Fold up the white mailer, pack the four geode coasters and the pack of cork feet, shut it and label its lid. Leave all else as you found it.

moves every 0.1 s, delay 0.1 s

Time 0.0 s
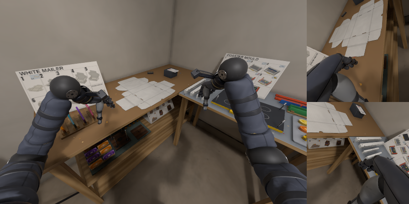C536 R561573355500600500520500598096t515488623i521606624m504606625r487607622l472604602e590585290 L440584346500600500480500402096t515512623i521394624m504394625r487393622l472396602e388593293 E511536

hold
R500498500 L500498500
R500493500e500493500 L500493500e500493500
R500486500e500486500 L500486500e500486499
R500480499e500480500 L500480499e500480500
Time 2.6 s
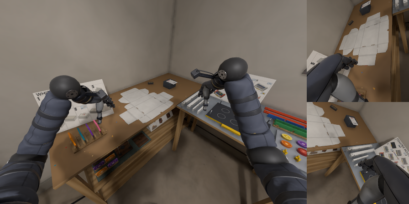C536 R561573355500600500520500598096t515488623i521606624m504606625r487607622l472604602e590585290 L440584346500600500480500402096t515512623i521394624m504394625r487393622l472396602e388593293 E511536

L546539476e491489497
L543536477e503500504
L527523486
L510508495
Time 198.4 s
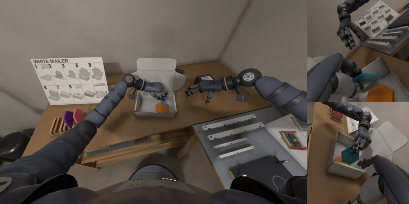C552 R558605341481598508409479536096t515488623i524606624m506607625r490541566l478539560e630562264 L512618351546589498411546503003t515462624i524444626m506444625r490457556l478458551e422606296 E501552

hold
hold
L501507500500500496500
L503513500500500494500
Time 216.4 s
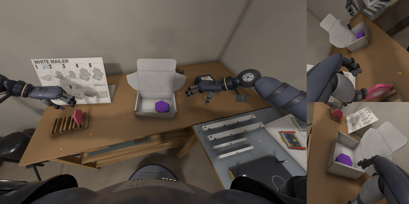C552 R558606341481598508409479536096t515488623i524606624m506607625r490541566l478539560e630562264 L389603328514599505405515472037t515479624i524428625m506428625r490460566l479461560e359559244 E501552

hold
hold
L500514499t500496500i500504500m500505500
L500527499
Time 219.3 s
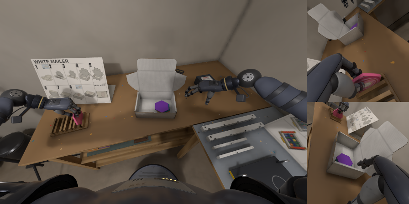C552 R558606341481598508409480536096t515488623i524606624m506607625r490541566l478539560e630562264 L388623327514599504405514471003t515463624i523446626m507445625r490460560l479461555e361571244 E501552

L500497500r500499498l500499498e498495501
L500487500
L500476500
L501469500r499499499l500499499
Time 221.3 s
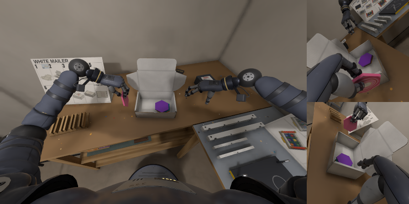C552 R558605341481598508409480536096t515488623i524606624m506607625r490541566l478539560e630562264 L464602347521598500402521493003t515463624i523446626m507445625r490458556l478458551e392591290 E501552

L562502514501505496500
L560509511501504493500
L557516507501503489500
L555524502501503485500e533524499
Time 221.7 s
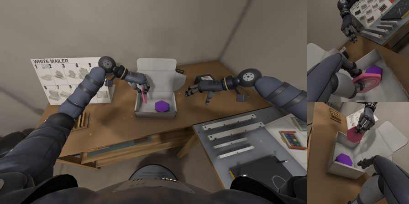C552 R558605341481598508409480536096t515488623i524606624m506607625r490541566l478539560e630562264 L491605352529596499404529500003t515463624i523446626m507445625r490458556l478458551e410596299 E501552

L552529498500502482500e532527492
L534522497500501487500
L513510499
hold
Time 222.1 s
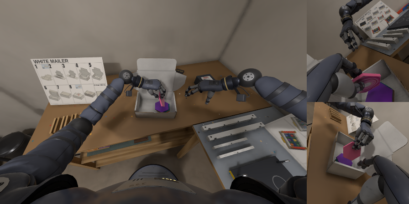C552 R558605341481598508409479536096t515488623i524606624m506607625r490541566l478539560e630562264 L510613351546589498411546503003t515463624i523446626m507445625r490458556l478458551e419603297 E501552

hold
hold
hold
L501507500500500497500
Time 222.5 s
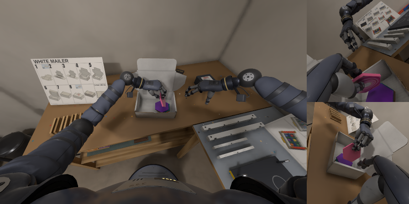C552 R558606341481598508409480536096t515488623i524606624m506607625r490541566l478539560e630562264 L510614351546589498412547503003t515463624i523446626m507445625r490458556l478458551e419604297 E501552

L502513501500500494500
L503517501500500493500
L501516501500500493500
L493516500500500498500
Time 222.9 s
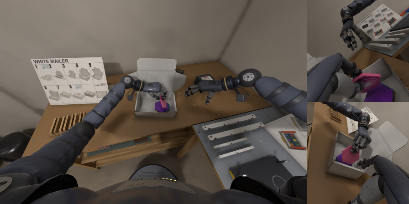C552 R558606341481598508409480536096t515488623i524606624m506607625r490541566l478539560e630562264 L511619352554584498416554503003t515463624i523446626m507445625r490458556l478458551e422608293 E501552

L486514498500500502500
L484515498500500504500
L486516499500500505500
L491516500500500507500t503482493i499507497m499506498r500499499
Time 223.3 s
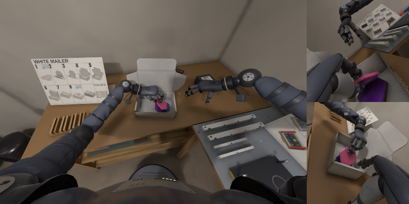C552 R558605341481598508409479536096t515488623i524606624m506607625r490541566l478539560e630562264 L507625351553585498415553503004t515465625i523446625m507446624r490458556l478458551e419609291 E501552

L493517501500500508500
L495515501
hold
Lt500479493m499512495
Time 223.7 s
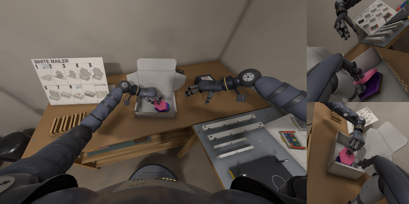C552 R558605341481598508409479536096t515488623i524606624m506607625r490541566l478539560e630562264 L504628352548588499412548503011t517468625i525443626m507440627r490457556l478458551e418609292 E501552

hold
L500508500500500504500t500484495i498508498m499510496
L500508500500500505500t500494499i499503500m500503499
L500507500500500506500t500501500i500499500m500499500
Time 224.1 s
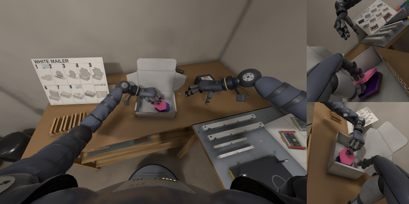C552 R558605341481598508409479536096t515488623i524606624m506607625r490541566l478539560e631562264 L504629352548588499412548503013t516470625i524443626m507440627r490457556l478458551e418609292 E501552

L501506500500500506500t500500499i500498499m500498500
L502504500500500505500t500500499i500497499m500497500
L500503500500500506500t501500499i500496500m500497500
L499503501500500507500t500507499i500487500m500489499r500502504l500502504
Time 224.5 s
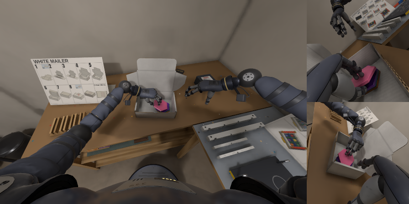C552 R558605341481598508409479536096t515488623i524606624m506607625r490541566l478539560e630562264 L503631351542591499409542503022t516474625i525439626m507436627r490457556l478458551e417608292 E501552

L499502501t499508499i499485499m499488498r500501503l500501503
Li499491499m499493498r500502506l501502506
Lt499500500i499499500m500499500r500501504
Li500502500m500502500l500500503
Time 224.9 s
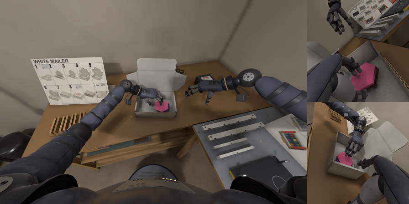C552 R558605341481598508409479536096t515488623i524606624m506607625r490541566l478539560e630562264 L503632352538593499407538503041t516482624i524425625m506425625r490459561l479461556e417607293 E501552

R501500502499502500500t500504501i500496501m500496500 L498496500500500501500r500500502l500500502
R507499511498512501500t500511501i500488501m500488500 L488476499500500506500r500500502l500500502
R513497522497523503500t500511501i500488500m500488500 L476456499501499511500t500499500r500500502
R516496526496528504500t500511500i500492499m500488500 L464451498501497509500r500500502
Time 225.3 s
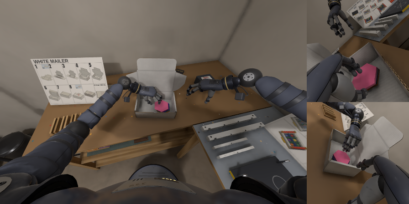C552 R561605346480598508417479552082t515498624i524593626m506596625r490541566l478539560e631561263 L497622352530595500405530503037t515479625i524428625m506427625r490460564l478461559e413602296 E501552

R516496526495529504500t500505500m500495500 L455458495500496504500
R516496528496529503500t500501500m500499500 L447469493499493502500r500500501
R515496529496529503500t500507500i500495500m500497500r500500499l500500499 L443479492499490502500
R513498532496529503500t500502500i500498500m500498500 L440489490499488502500
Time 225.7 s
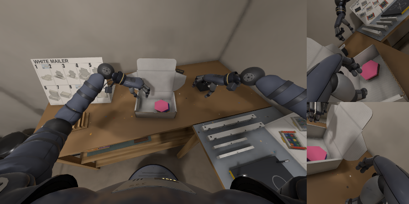C552 R567604356479597510444480580074t515502624i524591625m506591625r490541566l478539560e631561264 L479608350525597502403525494037t515479625i524427625m506427625r490460566l478461559e401596294 E501552

R511498536496529503500t500507500i500497500m500496500 L438494489499487502500e454487464
R507500542496529503500t500498500i500501500m501500500e487502528 L437496489499486503500
R504501548496530503500m500501500 L441497490499486503500
R501502553496529503500m500501500 L463498493499491501500
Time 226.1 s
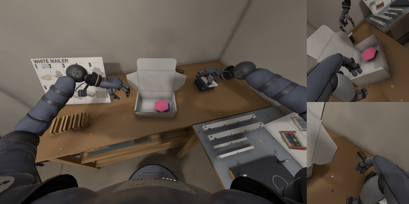C552 R572603373478597512484484597067t515507625i524588625m507588625r490540566l478539559e627561272 L452605346521598506406522475037t515479625i524427625m506427625r490460566l478461559e381591279 E501552

R499504557496529503500
R499505560496530503500
R498506559496529503500r500500501e452502550
R497504555496527502500e448497545
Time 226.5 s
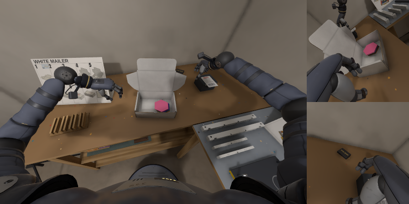C552 R572605400479597515532492594070t515504624i524589625m506589625r490540566l478539559e608564296 L446605344520598507407521469037t515479625i524427625m506427625r490460566l478461559e375588272 E501552

R496503550497525502500e443494542
R496502536498518501500 L499500499
R498501517499509500500 L499500500
L501499500
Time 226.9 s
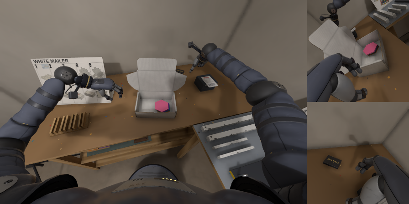C552 R571606416480597516555497584070t515504624i524589625m506589625r490540566l478539559e592562308 L446605344520598506407521470037t515479625i524427625m506427625r490460566l478461559e376588272 E501552

R502500499
R501500499
hold
L499501500
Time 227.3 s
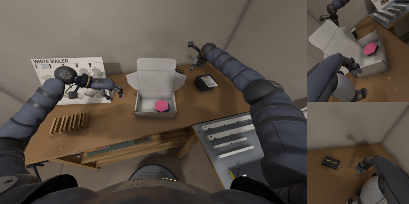C552 R571606416480597517556497583070t515504624i524589625m506589625r490540566l478539559e590562309 L446605345520598506407521470037t515479625i524427625m506427625r490460566l478461559e376588272 E501552

R498500500 L499501500
R498500500
L500500500
hold
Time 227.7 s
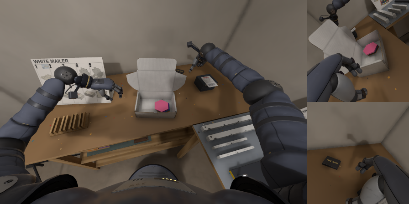C552 R571606416481597517556497583070t515504624i524589625m506589625r490540566l478539559e590562310 L445605345520598506407521470037t515479625i524427625m506427625r490460566l478461559e376588272 E501552

hold
L500500500
L499500500 B500500501
R502500499 B500500503
R503500498 L498500499 B501500504
R503500497500501500500 L497500498 B501500506
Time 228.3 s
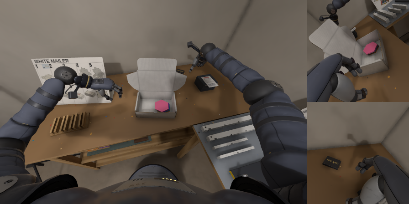C552 R571606416481597517556497583070t515504624i524589625m506589625r490540566l478539559e590562309 L445605345520598506407521470037t515479625i524427625m506427625r490460566l478461559e376588272 E501552

R505499497 L497500499500499500500 B501500507
R507500496500501500500 L497500499 B502500509
R509499494500501500500 L497500498 B502500510
R511500493500502500500 L497500498500499501500 B502500512
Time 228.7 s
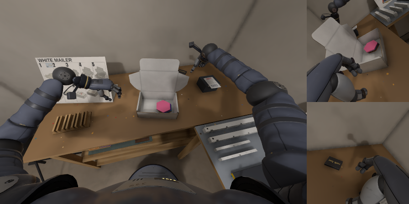C552 R574606414481597517557497582070t515504624i524589625m506589625r490540566l478539559e593563308 L444605344520598507407521469037t515479625i524427625m506427625r490460566l478461559e375587271 E501552

R513500492500502500500 L497500498 B502500513
R515500491500502500500 L497499499 B503500514
R517500490500503500500 L498500499 B503500515
R518500489500503500500 L498500499500499500500 B503500517
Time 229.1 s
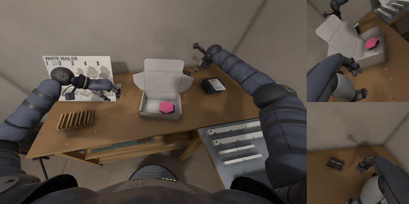C552 R580606411482597518560496580070t515504624i524589625m506589625r490540566l478539559e598563304 L443605344519598507407520468037t515479625i524427625m506427625r490460566l478461559e374587270 E501552

R519500488500503500500 L497500499 B503500519
R521499487500503500500 L497499498 B504500519
R522500485500503500500 L497500498 B504500520
R524501484499503500500 L498500500500499499500 B504500521
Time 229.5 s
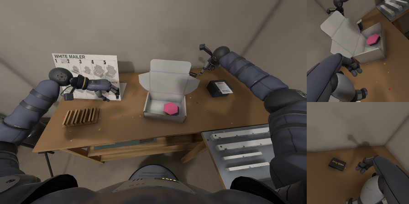C552 R588606405483597519563496577070t515504624i524589625m506589625r490540566l478539559e605564299 L441605343519598507408520467037t515479625i524427625m506427625r490460566l478461559e374586269 E501552

R525501483499504500500e519496483 L499500500 B504500522
R526499482500504501500 L499500499 B504500522
R527499481500504500500 L498500498 B504500523
R527500480500504500500 B504500524
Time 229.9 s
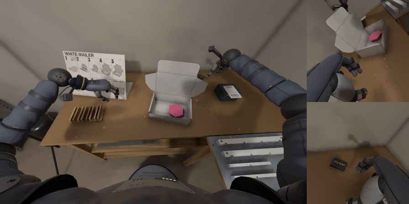C552 R599606398483597520568497574070t515504624i524589625m506589625r490540566l478539559e613563291 L441605343520598507408521466037t515479625i524427625m506427625r490460566l478461559e373586268 E501552

R527500479500505500500 L499500499 B505500525
R527500478500505500500 B505500525
R528500477499505500500 L499500500 B504500525
R529500476499505500500 B504500524
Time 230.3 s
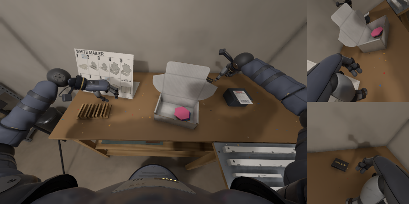C552 R611606388485597521573496569070t515504624i524589625m506589625r490540566l478539559e621562282 L440605342520598507408521466037t515479625i524427625m506427625r490460566l478461559e373585268 E501552

R528499475500505500500 B505500524
R527500475500504500500 B505500525
R526500476500504500500 L500500500500499501500 B504500525
R526501475500505500500 B504500524
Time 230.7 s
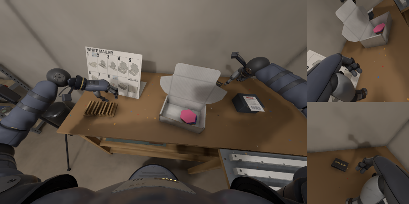C552 R623606378487597522577496563070t515504624i524589625m506589625r490540566l478539559e627561271 L440605342520598507408521466037t515479625i524427625m506427625r490460566l478461559e373585268 E501552

R526500473500505500500 L500500500500500500500 B505500523
R525499473500505501500 L501500500 B505500523
R524500475500504501500 B504500523
R523500475499504500500 L501500501 B504500522
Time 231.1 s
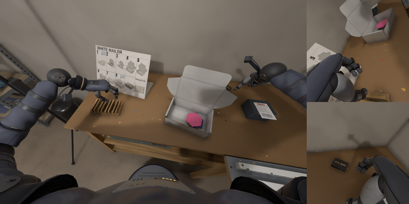C552 R634606366488596523582497557070t515504624i524589625m506589625r490540566l478539559e632559260 L440605343519598507408521466037t515479625i524427625m506427625r490460566l478461559e373585268 E501552

R522500474499504500500 L501500500 B504500521
R521499475500504500500 L502500500500501500500 B504500520
R520500476500504500500 L502500501 B503500519
R518500476500504500500 L502499501 B503500517
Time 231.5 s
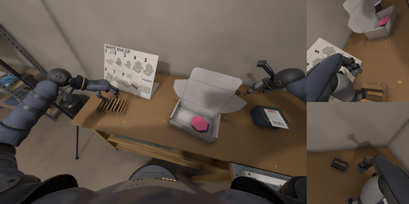C552 R643606355489597524585497552070t515504624i524589625m506589625r490540566l478539559e635555250 L441605343519598507408521467037t515479625i524427625m506427625r490460566l478461559e373586268 E501552

R517500477500504500500 L502499501 B503500516
R516500478500504500500 L503500501 B503500515
R514500481500503500500 L502500501500501500500 B503500514
R513500482500503500500 L502500501 B502500513
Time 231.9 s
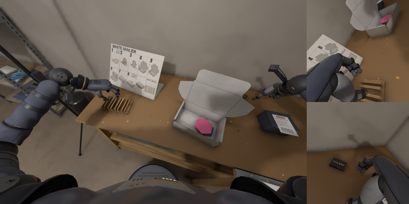C552 R651606345491597524588496547070t515504624i524589625m506589625r490540566l478539559e636550241 L442605343519598507408521467037t515479625i524427625m506427625r490460566l478461559e374586269 E501552

R512500483499503500500 L502500501 B502500511
R511500484499503500500 L502500501 B502500510
R510500486500502500500 L503499501500501500500 B502500508
R508500489500502500500 L503500502 B501500507
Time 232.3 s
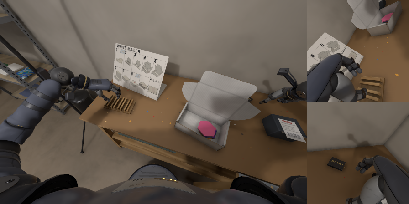C552 R656606338492597524590497543070t515504624i524589625m506589625r490540566l478539559e636548235 L443605344520598507408521468037t515479625i524427625m506427625r490460566l478461559e374587270 E501552

R507500490 L503500502 B501500505
R505500491500501500500 L503500501500501500500
R504500493500501500500 L504500501 B500500501
R503500495500501500500 L504500501
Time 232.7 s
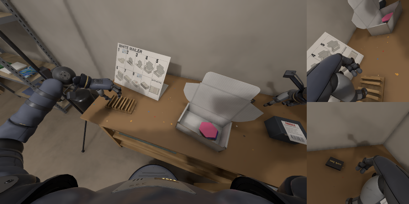C552 R658606334493597524591496541070t515504624i524589625m506589625r490540566l478539559e636546232 L445605344520598506407521469037t515479625i524427625m506427625r490460566l478461559e375587271 E501552

R503500496
R502500497 L502500501500501500500
hold
hold
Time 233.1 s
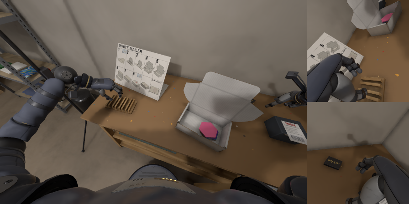C552 R659606333493597525591496541070t515504624i524589625m506589625r490540566l478539559e636545231 L446605345520598506407521470037t515479625i524427625m506427625r490460566l478461559e376588272 E501552

R501501503
R506509518500499500500
R512517534500497500500
R515522543500497500500
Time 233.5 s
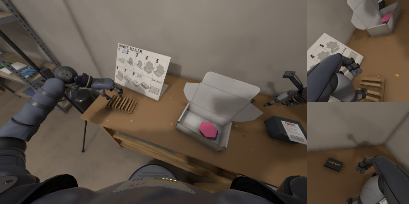C552 R662610341492597524590497543070t515504624i524589625m506589625r490540566l478539559e636550239 L446605345520598506407521470037t515479625i524427625m506427625r490460566l478461559e376588273 E501552

R517522544500497500500
R516521543501497500500
R515520541501497500500
R514521539501498499500
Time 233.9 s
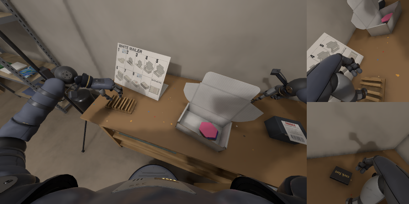C552 R668618356490597524588498547070t515504624i524589625m506589625r490540566l478539559e634558253 L445605345520598506407521470037t515479625i524427625m506427625r490460566l478461559e376588272 E501552

R513522535501498499500
R509523525
R505524513
R502524504500500499500
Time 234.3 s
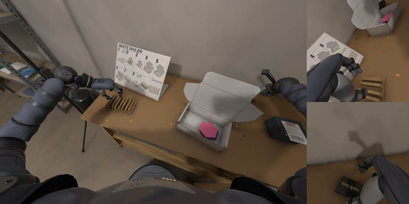C552 R672628369489597524587497549070t515504624i524589625m506589625r490540566l478539559e627567270 L445605345520598506407521470037t515479625i524427625m506427625r490460566l478461559e376588272 E501552

R501523501
R501523500
R500521500
R500512500
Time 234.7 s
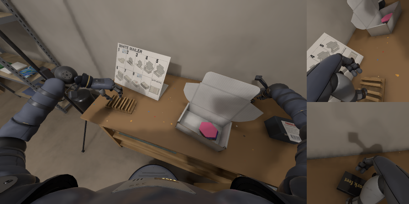C552 R673638370490597524587497549070t515504624i524589625m506589625r490540566l478539559e623572275 L445605345520598506407521470037t515479625i524427625m506427625r490460566l478461559e376588272 E501552

hold
hold
hold
hold
hold
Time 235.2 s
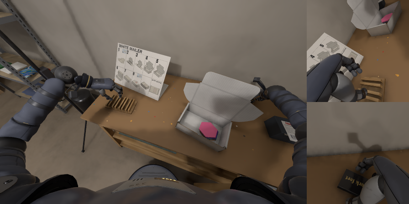C552 R673640370490597524587497549070t515504624i524589625m506589625r490540566l478539559e622573276 L445605345520598506407521470037t515479625i524427625m506427625r490460566l478461559e376588272 E501552

R501499500
R502499500
hold
hold
hold
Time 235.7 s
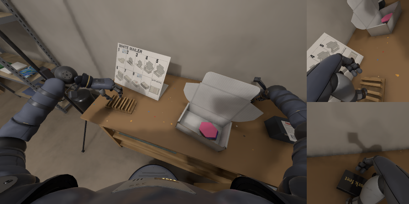C552 R673640370490597524587497549070t515504624i524589625m506589625r490540566l478539559e622573277 L446605345520598506407521470037t515479625i524427625m506427625r490460566l478461559e376588272 E501552

Rt500505500i500495500m500495500
hold
Ri500495500m500495500
Rt500504500i500495500m500495500
Rt500504500i500495500m500495500
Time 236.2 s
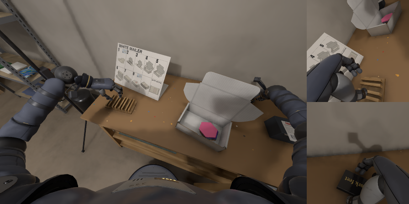C552 R673640370490597524587497549061t515509624i524584625m506584625r490540566l478539559e622573277 L446605345520598506407521470037t515479625i524427625m506427625r490460566l478461559e376588272 E501552

Rt500504500i500495500m500495500
Rt500504500i500495500m500495500
Rt500504500i500495500m500495500
Rt500504500i500495500m500495500
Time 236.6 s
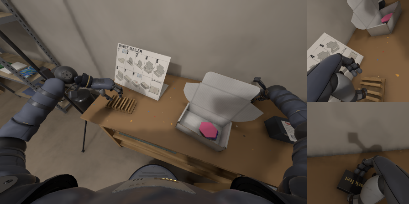C552 R673640370490597524587497549050t515513624i524578625m506578625r490540566l478539559e622573277 L445605345520598506407521470037t515479625i524427625m506427625r490460566l478461559e376588272 E501552

Rt500502500i500499500m500499500
Rt500509499i500497499m500497499r500500498l501501499
Rt501516498i499494499m500494498r500500497l501501497
Rt501518497i499492499m500492498r500500497
Rt501519497i499490499m500491498r500500497l501500497
Rm500490498r500500497
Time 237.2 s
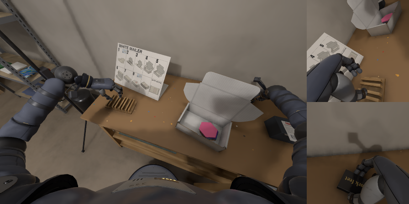C552 R673640370490597524587497549045t515516624i523576625m506576625r490540564l479540557e622573277 L445605345520598506407521470037t515479625i524427625m506427625r490460566l478461559e376588272 E501552

Rr500500497l500500498
Rr500500497l500500498
R500493500
R500480499r500501497l500501498e508488492
